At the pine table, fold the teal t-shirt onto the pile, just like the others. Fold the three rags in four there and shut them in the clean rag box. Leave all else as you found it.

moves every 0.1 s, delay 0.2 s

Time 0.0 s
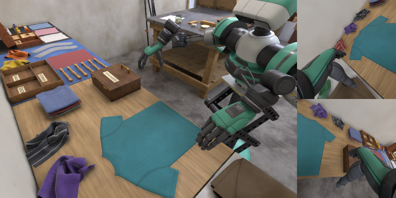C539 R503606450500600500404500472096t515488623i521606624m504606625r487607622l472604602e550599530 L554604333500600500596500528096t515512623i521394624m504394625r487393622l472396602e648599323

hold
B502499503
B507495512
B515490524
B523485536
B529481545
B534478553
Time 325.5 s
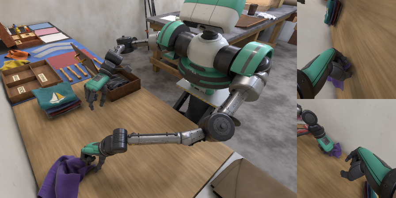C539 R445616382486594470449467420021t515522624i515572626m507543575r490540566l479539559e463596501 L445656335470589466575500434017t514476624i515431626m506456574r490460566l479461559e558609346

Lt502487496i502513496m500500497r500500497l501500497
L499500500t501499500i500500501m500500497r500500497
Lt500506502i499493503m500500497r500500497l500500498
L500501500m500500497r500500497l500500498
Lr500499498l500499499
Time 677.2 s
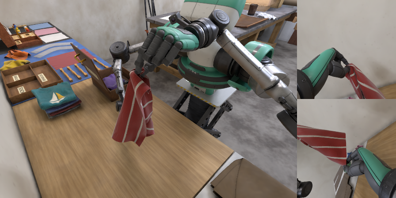C539 R499611345584479450449500414000t515542622i517552624m506545563r490542556l478542551e460594468 L497544328440569459546572553000t515459622i517445624m507455563r490457556l478458551e599574323

R492485506505501510500 L507506492501502499500
R491483507506502511500 L507508491502502499500
R491484506506502512500 L507508492502502499500
R491484506506502512500 L507509492502502499500
R491484505506502511500i508463474 L507509492
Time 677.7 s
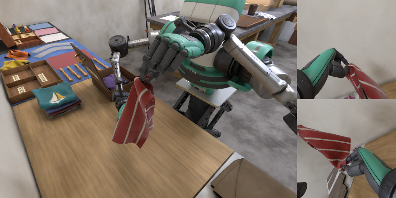C539 R496605347584495446446498416000t515543622i517553624m506545563r490542556l478542551e458586474 L500547325440570461548570553000t515459622i517445624m507455563r490457556l478458551e605576322

R492485505506501511500 L507509492501502500500
R492485504506501511500 L506510493502502500500
R492485504505501512500 L506510494502502499500
R492485504505502512500 L505510494502502499500
R493485503506502511500 L505510494502502499500
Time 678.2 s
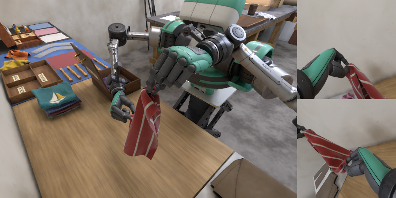C539 R491599350581517445445495417000t515543622i517553624m506545563r490542556l478542551e458571479 L503551321439571465550569553000t515459622i517445624m507455563r490457556l478458551e613579323

R494486503506502511500 L504511495502502500500
R493486503504503512500 L504511495503503500500
R493487503504503512500 L505511495504503499500
R493487503504503512500 L504511495504503499500
R493487502504503512500 L504512495505503499500
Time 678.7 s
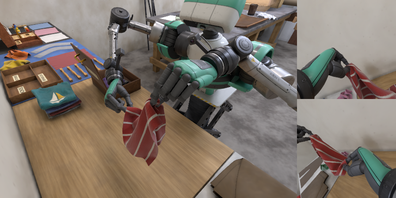C539 R486592351572541444442489419000t514543622i517553624m506545563r490542556l478542551e462554480 L506558318438573471553566554000t515459622i517445624m507455563r490457556l478458551e620581324

R494487502504503512500 L505513495505503499500
R493487502504504512500 L505513495504503500500
R494488502504504512500 L504513496504504500500
R494488501504504512500 L504513496505504499500
R494488501503503512500 L504513496505503499500
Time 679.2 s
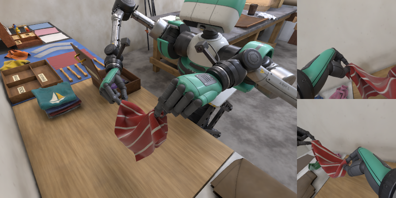C539 R482586353557559443441481422000t514543622i517553624m506545563r490542556l478542551e469539481 L508565316438576480556561556000t515459622i517445624m507455563r490457556l478458551e627582326

R494489501503503512500 L504514497504503500500
R495489501504503512500 L503515497504503500500
R495489501504504512500 L503514498504503499500
R496489500504504512500 L503514497505503499500
R497490499504504512500e519485495 L502514498505503499500
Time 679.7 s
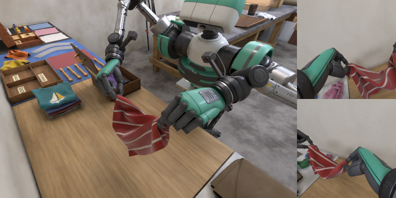C539 R477581353538573444441472424000t514544622i517553624m506545563r490542556l478542551e479526479 L510572314437577491560556557000t515459622i517445624m507455563r490457556l478458551e634582329

R497490499504504513500e516488496 L502515498504503499500
R499491499504504512500e515489496 L501515499504503499500
R500490499503504512500e510493497 L501514500506503500500
R501491499503505512500e503498499 L501514501507503499500
R500492499503506511500e500501499 L499515502507502499500
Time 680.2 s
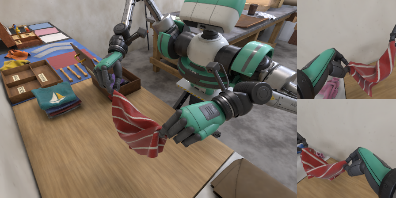C539 R475576353516583446443464427000t514544622i517553624m506545563r490542556l478542551e490518477 L511580314438579500564550558000t515459622i517445624m507455563r490457556l478458551e638581330

R500492498502506511500e499501498 L498515503507502499500
R500492498502506511500e499501496 L497516503507502499500
R501491497502506512500e499501495 L497515503507502499500
R502493497503506512500e499501493 L496516505508502499500
R502493497503506512500e499501491 L496515506508502499500
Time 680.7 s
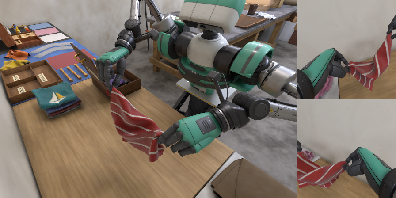C539 R474572352493586449444454431000t514544622i517553624m506545563r490542556l478542551e490517476 L510588315439578513567542561000t515459622i517445624m507455563r490457556l478458551e638582331

R502492497502506511500e500500490 L495516507507502499500
R502493497502506511500e500501489 L495517507507502499500
R503493497502506512500e500501487 L494516507507502499500
R503495497502506511500e500502486 L494516508507502499500
R502495497502505509500e501501488 L495513507506502499500
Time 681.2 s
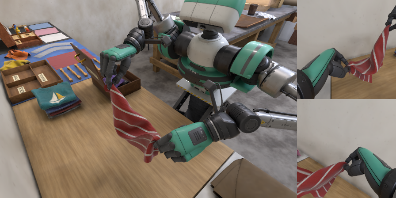C539 R474568350469583454447445435000t514544622i517553624m506545563r490542556l478542551e490518471 L508597319441577526570533563000t515459622i517445624m507455563r490457556l478458551e637585330

R502497497502504507500e501502490 L496510505505501500500
L497504503
R501499500
L500499501
hold
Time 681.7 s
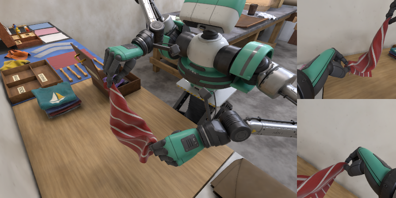C539 R475566349454579459451439438000t514544622i517553624m506545563r490542556l478542551e490519466 L505604322442574535572526565000t515459622i517445624m507455563r490457556l478458551e634587329

L501500500
hold
hold
hold
hold
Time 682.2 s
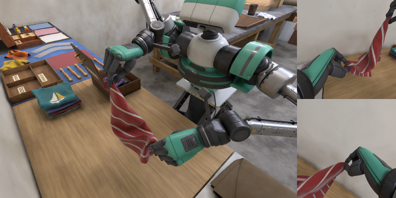C539 R475566349454579459451439438000t514544622i517553624m506545563r490542556l478542551e491519466 L505603322442574535572526565000t515459622i517445624m507455563r490457556l478458551e635587329

hold
hold
hold
hold
hold
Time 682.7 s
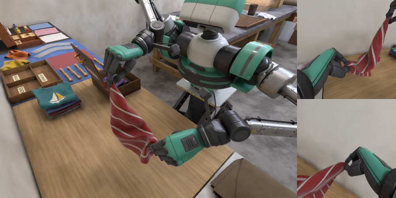C539 R475566349454579459451439438000t514544622i517553624m506545563r490542556l478542551e491519466 L505603322442574535572526565000t515459622i517445624m507455563r490457556l478458551e635587329

hold
hold
hold
L498503502501501500500
L495507505503501500500
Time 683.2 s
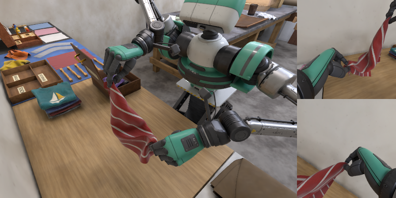C539 R475566349454579459451439438000t514544622i517553624m506545563r490542556l478542551e491519466 L505603322442574535572526565000t515459622i517445624m507455563r490457556l478458551e635587329

L493512507504501500500e494503498
L491515509505501500500e493504498
L490515510505501501500
L490516510505501501500
L490517509505501500500
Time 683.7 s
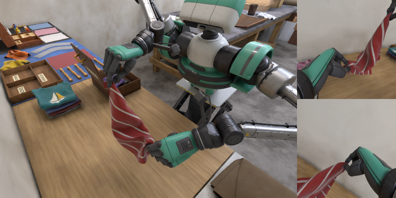C539 R475566349454579459451439438000t514544622i517553624m506545563r490542556l478542551e491519466 L502608325442572539573523565000t515459622i517445624m507455563r490457556l478458551e632589329

L490516509505501500500
L492513508505501500500
L494509506
L497504503501500501500
hold
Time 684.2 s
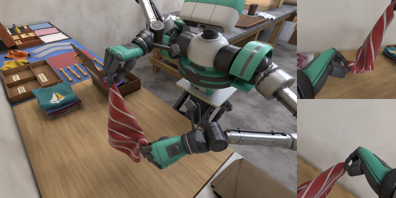C539 R475566349454579459451439438000t514544622i517553624m506545563r490542556l478542551e491518466 L497616330443567547574517565000t515459623i517445624m507455563r490457556l478458551e627594328

hold
hold
hold
hold
Lt505465480i507534479r500500501
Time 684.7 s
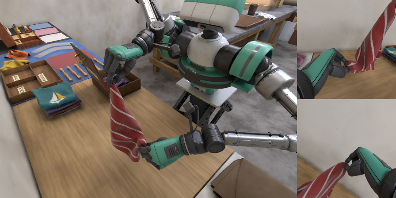C539 R475566349454579459451439438000t514544622i517553624m506545563r490542556l478542551e491518466 L496618330442566548574517565000t515459623i517445624m507455563r490457556l478458551e627594328

L500499500t503480491i504521491m500501505r500502503l501501503
L499499500t501501500i500501500m499501509r500502505l501502507
L499499500t500509502i499493502m499500506r500502508l500502505
Lt500510502i499491502m500500503
L500499500t500509501i499492501m500500502r500500504l500500502
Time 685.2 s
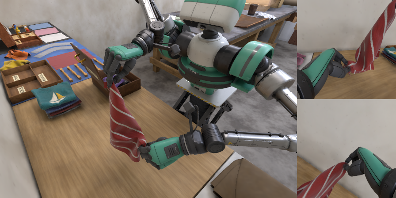C539 R475566349454579459451439438000t514544622i517553624m506545563r490542556l478542551e491518466 L496617330442566548574517565000t515460623i516445624m507456568r490459559l479460554e627594328

Lt500503500i499497500m500500502
Lt500499500i499500500m500500502
L502499499t500501500i500499500m500500502l501500501
L505497497t500501500
L509496494501501500500t500503500i500497500
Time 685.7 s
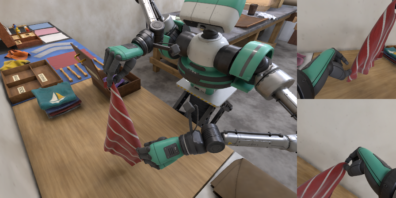C539 R475566349454579459451439438000t514544622i517553624m506545563r490542556l478542551e491518466 L496617330442566548574517565008t515470624i515437626m506456573r490460566l478461559e627594328

L513497491
L514499489502503500500
L514500490504505501500
L514500491505507502500
L514500491505507502500
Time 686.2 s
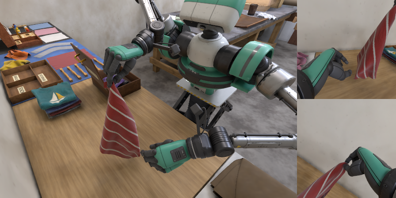C539 R475566349454579459451439438000t514544622i517553624m506545563r490542556l478542551e491518466 L501616327443565550575516564012t515472624i515434626m506456574r490460566l479461559e631592329

L514500491506507502500
L514500491506507502500
L513500493505507502500
L511500495504505502500
L507500497502503501500
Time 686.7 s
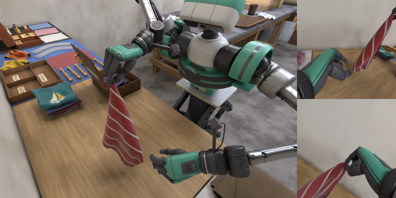C539 R475566349454579459451439438000t514544622i517553624m506545563r490542556l478542551e491518466 L509616322448558563582513556012t515473624i515434626m506456574r490460566l479461559e635592330

hold
hold
hold
hold
hold
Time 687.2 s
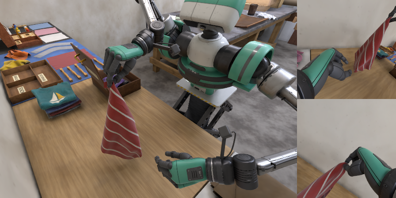C539 R475566349454579459451439438000t514544622i517553624m506545563r490542556l478542551e491518466 L512616321450555567584513552012t515473624i515434626m506456574r490460566l479461559e635593331

hold
hold
hold
hold
hold
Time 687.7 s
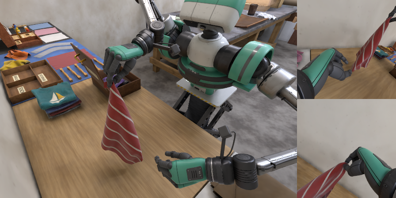C539 R475566349454579459451439438000t514544622i517553624m506545563r490542556l478542551e491518466 L512616321450555567584513552012t515473624i515434626m506456574r490460566l479461559e635593331

hold
hold
hold
hold
hold
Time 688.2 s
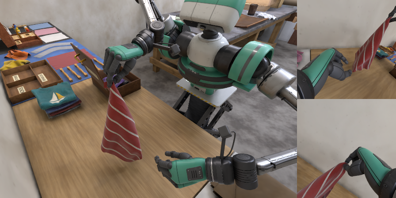C539 R475566349454579459451439438000t514544622i517553624m506545563r490542556l478542551e491518466 L512616321450555567584513552012t515473624i515434626m506456574r490460566l479461559e635593331

hold
hold
hold
hold
hold
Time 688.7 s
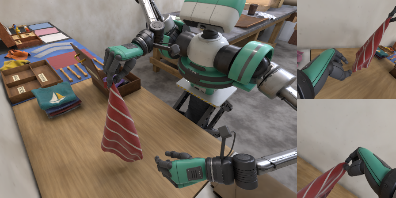C539 R475566349454579459451439438000t514544622i517553624m506545563r490542556l478542551e491518466 L512616321450555567584513552012t515473624i515434626m506456574r490460566l479461559e635593331

hold
hold
hold
hold
hold
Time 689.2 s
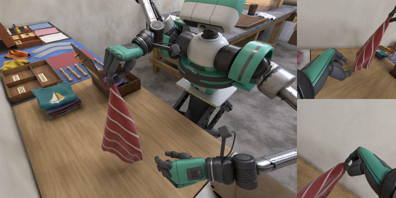C539 R475566349454579459451439438000t514544622i517553624m506545563r490542556l478542551e491518466 L512616321450555567584513552012t515473624i515434626m506456574r490460566l479461559e635593331

hold
hold
hold
hold
hold
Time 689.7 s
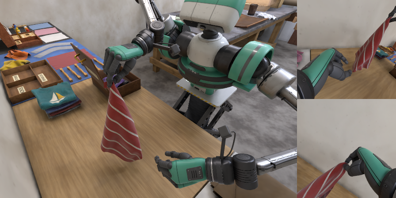C539 R475566349454579459451439438000t514544622i517553624m506545563r490542556l478542551e491518466 L512616321450555567584513552012t515473624i515434626m506456574r490460566l479461559e635593331

hold
hold
hold
hold
hold
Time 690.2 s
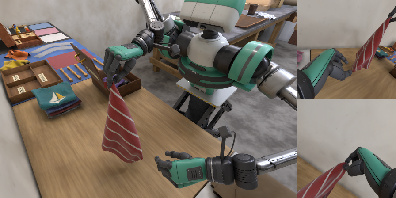C539 R475566349454579459451439438000t514544622i517553624m506545563r490542556l478542551e491518466 L512616321450555567584513552012t515473624i515434626m506456574r490460566l479461559e635593331

hold
hold
hold
hold
hold
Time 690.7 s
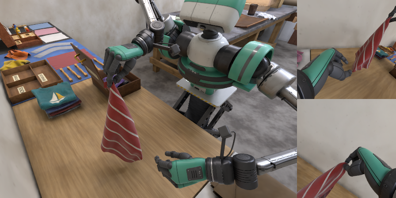C539 R475566349454579459451439438000t514544622i517553624m506545563r490542556l478542551e491518466 L512616321450555567584513552012t515473624i515434626m506456574r490460566l479461559e635593331

hold
hold
hold
R500500500502498502500e496503501
R500500500504496503500e492506503
R501500501506493505500e488508506
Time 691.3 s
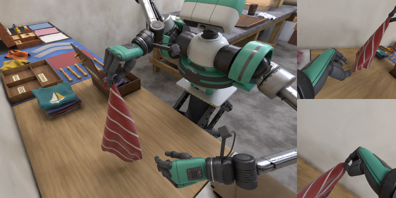C539 R475566349454579459451439438000t514544622i517553624m506545563r490542556l478542551e491518466 L512616321450555567584513552012t515473624i515434626m506456574r490460566l479461559e635593331

R501499501507491506500e486509507
R501499501508490506500e485510507
R501499501508489506500t508536477e485511507
R501499500508489507500e486512506
R501500500508490507500e487512505
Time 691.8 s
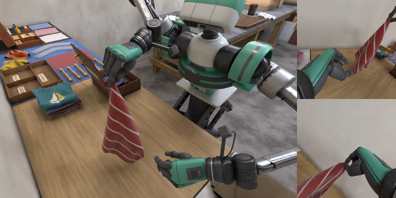C539 R475566349452579462465443426000t513544622i517553624m506545563r490542556l478542551e485523468 L512616321450555567584513552012t515473624i515434626m506456574r490460566l479461559e635593331

R501500501508490506500e488511504
R501499501508490506500
R502499501509490507500
R502499501509490507500e496504503
R501499501508489506500e492509503
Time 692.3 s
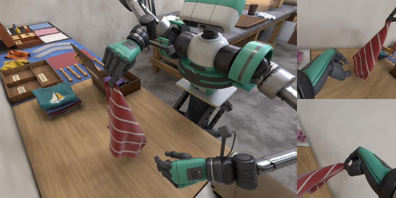C539 R476565350449578464487451414000t513545621i517553624m506545563r490542556l478542551e478527471 L512616321450555567584513552012t515473624i515434626m506456574r490460566l479461559e635593331

R501500501508489506500
R501500501509490507500
R502499501509490507500
R503499501508490506500
R502499501508489506500
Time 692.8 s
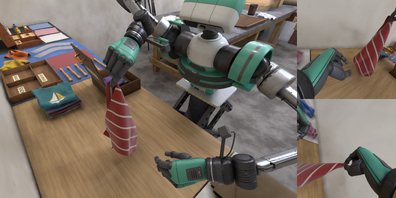C539 R476565350445576466510465407000t512545621i517553624m506545563r490542556l478542551e477529472 L512616321450555567584513552012t515473624i515434626m506456574r490460566l479461559e635593331

R501499502506488505500
R501500502503486504500
R501500503502485503500
R501500503502485502500
R501499502502485502500i508462474
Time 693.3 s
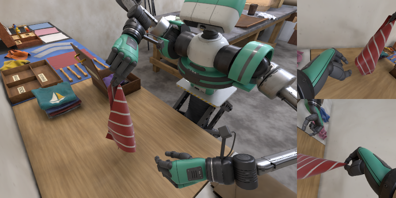C539 R477565350444574462533478408000t512546621i517553624m506545563r490542556l478542551e475531474 L512616321450555567584513552012t515473624i515434626m506456574r490460566l479461559e635593331

R502499501502485502500e491512505
R501500502502485503500
R501500502502485503500
R502500502502485502500
R501499502502485502500
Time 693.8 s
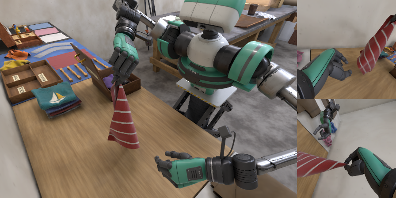C539 R478564351452573451557483420000t511546621i517552624m506545563r490542556l478542551e470538477 L512616321450555567584513552012t515473624i515434626m506456574r490460566l479461559e635593331

R501499501502485503500
R502499501502485503500
R503499501502485502500
R502499502502485502500
R502500501501486503500e497508494
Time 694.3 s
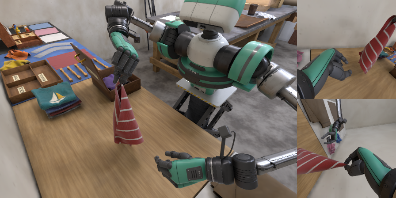C539 R479564351463573442577489437000t510546621i517552624m506545562r490542556l478542551e465547475 L512616321450555567584513552012t515473624i515434626m506456574r490460566l479461559e635593331

R502499501501486503500
R502499501502485503500
R502499501502485502500
R502499501502486502500
R502499501502486503500t511534478
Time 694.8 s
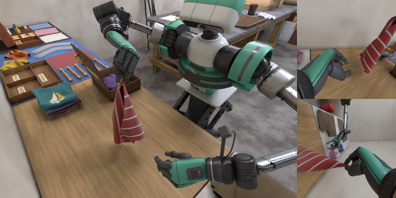C539 R480564352476573436591495460000t510546621i517551623m506545562r490542556l478542551e463552471 L512616321450555567584513552012t515473624i515434626m506456574r490460566l479461559e635593331

R501499501502488502500
R501499500501492501500
R501499500501496501500
hold
hold
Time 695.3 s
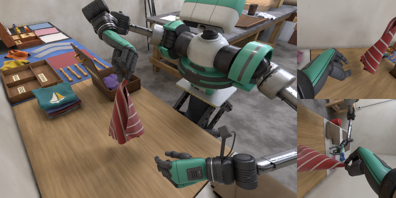C539 R481564352487574434598499481000t509546621i518551623m506545562r490542556l478542551e462555465 L512616321450555567584513552012t515473624i515434626m506456574r490460566l479461559e635593331

hold
hold
hold
hold
hold
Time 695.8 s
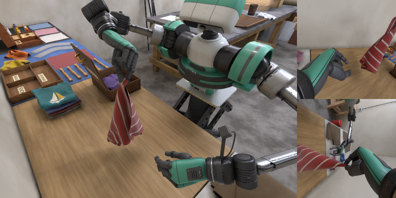C539 R482564352488574434598500482000t509546621i518551623m506545562r490542556l478542551e463555464 L512616321450555567584513552012t515473624i515434626m506456574r490460566l479461559e635593331

hold
hold
hold
hold
hold
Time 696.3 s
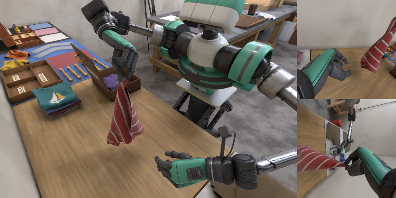C539 R482564352488574434598500482000t509546621i518551623m506545562r490542556l478542551e463555464 L512616321450555567584513552012t515473624i515434626m506456574r490460566l479461559e635593331

hold
hold
hold
hold
hold
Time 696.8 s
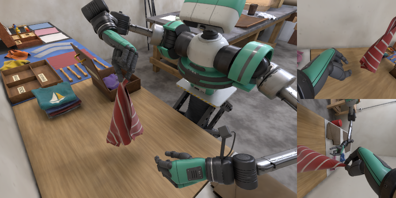C539 R482564352488574434598500482000t509546621i518551623m506545562r490542556l478542551e463555464 L512616321450555567584513552012t515473624i515434626m506456574r490460566l479461559e635593331

hold
hold
hold
hold
hold
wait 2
